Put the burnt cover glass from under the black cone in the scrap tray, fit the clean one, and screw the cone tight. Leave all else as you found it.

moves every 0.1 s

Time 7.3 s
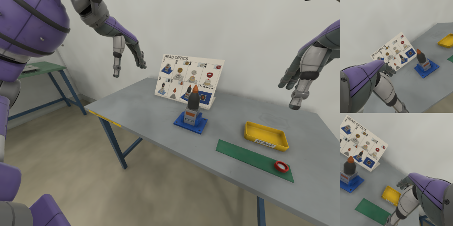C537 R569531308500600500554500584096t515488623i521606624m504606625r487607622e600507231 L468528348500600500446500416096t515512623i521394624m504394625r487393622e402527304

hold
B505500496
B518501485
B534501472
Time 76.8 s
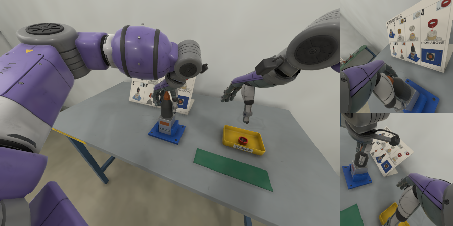C537 R553554327500600500487500599096t515488623i521606624m504607625r487607621e598517240 L498566349501600500573499432065t516493624i521413625m504413626r488413621e440512321

L500499499500445501500e545479499
L500499500499445501500t499496500i500503500m500504500r500503500e540486498
L500499500500445501500t500494500m500502500e535492498
L500499500500452501500t499500500i500501500r500501500
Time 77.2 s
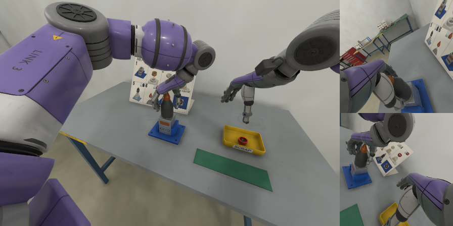C537 R553554327500600500487500599096t515488623i521606624m504607625r487607621e598517240 L498566349500600500600500505059t515490624i521416625m504415626r488415621e457506320

L500500500500471500500t500497500i500505500m500505500r500505500
L500500500500489500500t500495500i500510500m500510500e506500500
Lt500490500i500505500m500505500r500505500
Lt500496500i500499500m500506500r500505500
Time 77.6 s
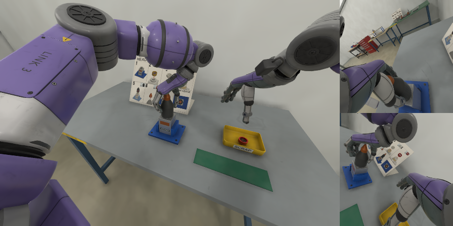C537 R553554327500600500487500599096t515488623i521606624m504607625r487607621e598517240 L498566349500600500597500523049t515485625i521420625m504421626r488420621e460506320

Li500502500m500502500r500506500
Lt500489498i500510499m500506498r500506500
L500500500t501478496i500516498m501509498
Lt502473494i499518497m501510497
hold
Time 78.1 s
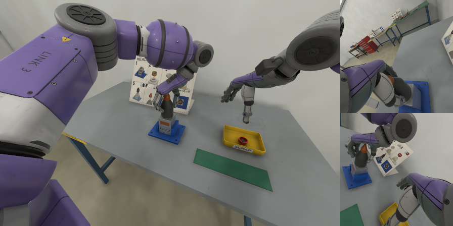C537 R553554327500600500487500599096t515488623i521606624m504607625r487607621e598517240 L498566349500600500597500522046t516483624i522422625m504422626r488427621e460506320

L500500500500508500500t501472493i499519496m500512497r500503500
L500500500500527500500
L500500500500544500500
L500500500500550500500e475489495
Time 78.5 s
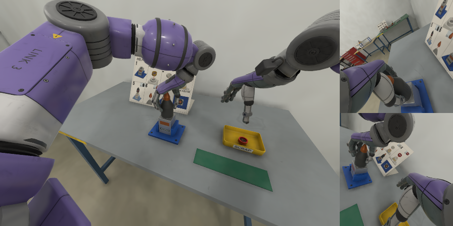C537 R553554327500600500487500599096t515488623i521606624m504607625r487607621e598517240 L498566349500600500599500487046t515483624i521422625m503423625r488430621e456505319

L500500500500552500500
L500500500500552500500t501474494i499518497
L500500500500552500500e456512498
L500500500500551500500t501476494i499516497m501510497e453524499
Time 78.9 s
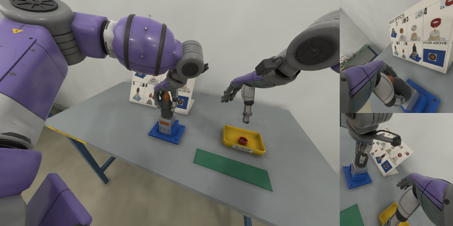C537 R553554327500600500487500599096t515488623i521606624m504607625r487607621e598517240 L498566349500600500561500421046t515483624i521422625m503423625r488430621e440504318

L500500501499551500500t501477495i500515497m501510498e451531497
L500500501500551500500t501478495e451534493
L500500500500552500500i500514498m501509498
L500500500500552500500
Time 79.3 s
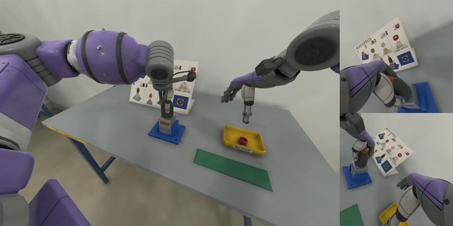C537 R553554327500600500487500599096t515488623i521606624m504607625r487607621e598517240 L498566349500600500490500400046t515484624i521423625m504423626r488430621e420517315

L500500500500551500500
L500500501499550499500
L500500501499549499500
L500500501499548499500
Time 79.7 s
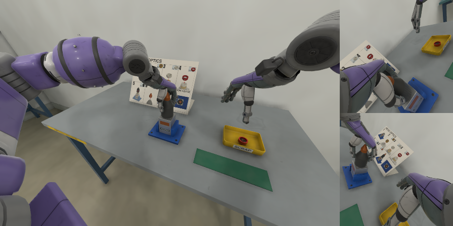C537 R553554327500600500487500599096t515488623i521606624m504607625r487607621e598517240 L498566349499600500425500434046t516484624i521423625m504424626r488430621e409524310

L500500501499547500500e503501502
L500500501499548500500
L500500501499548500500
L501500501499548500500t499476495
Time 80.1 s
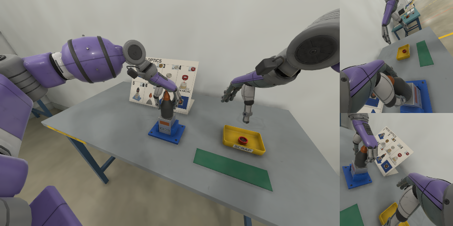C537 R553554327500600500487500599096t515488623i521606624m504607625r487607621e598517240 L498566349499600501400499499046t517484624i522423626m504424626r488430621e412525312

L501500501499546500500e530498517
L501500500499542500500
L501500500499539500500t494476495i499516497
L501500499499534501500
